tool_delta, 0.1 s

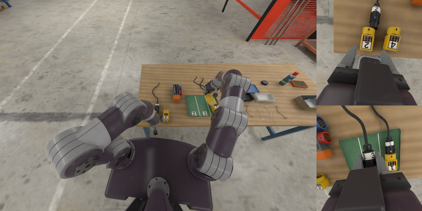R 415 703 563, -1 98 22, 100 0 2, 39. L -26 739 342, -2 88 47, 99 7 -9, 72. Camera 1687, 0 85 52, 100 0 0

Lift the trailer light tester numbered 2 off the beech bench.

R501500500500500500461 L493490506495499495500
